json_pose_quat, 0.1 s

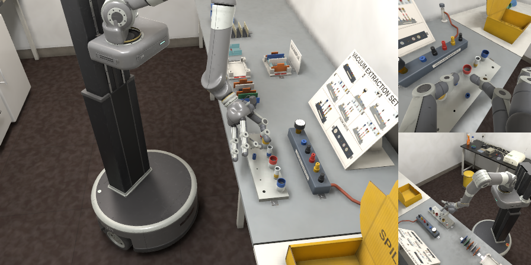R 666 -3 109, 80 -15 -58, -16 -99 2, 23, tips 0 -24 176, 30 122 160, 0 22 178, -30 124 157. Base. Camera 1005 -918 1006, -42 62 -67, 84 54 -3
{"arm": {"position": [0.666, -0.003, 0.109], "rotation": [0.049, 0.886, -0.068, 0.456], "gripper": 0.023, "thumb": [0.000, -0.024, 0.176], "index": [0.030, 0.122, 0.160], "middle": [0.000, 0.022, 0.178], "ring": [-0.030, 0.124, 0.157]}, "base": [0.000, 0.000, 0.000]}

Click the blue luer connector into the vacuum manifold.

{"arm": {"position": [0.643, -0.013, 0.081], "rotation": [0.036, 0.889, -0.050, 0.455], "gripper": 0.022, "index": [0.030, 0.125, 0.157]}}
